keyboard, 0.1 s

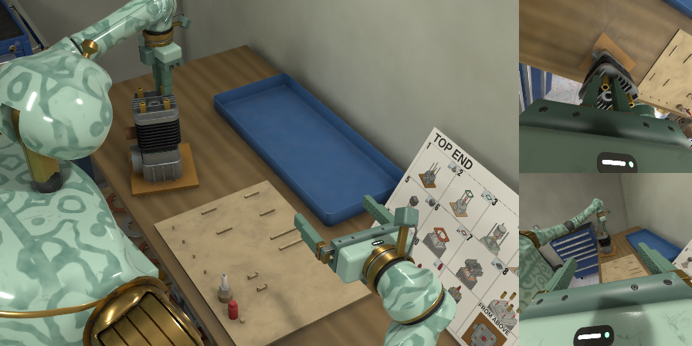R 110 720 770, -44 7 90, 90 9 43, 110. L -229 884 1379, -1 100 -1, 64 0 -77, 23. Base. Camera 1109, 0 64 77, 100 1 0

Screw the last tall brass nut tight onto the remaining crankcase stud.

L> q12
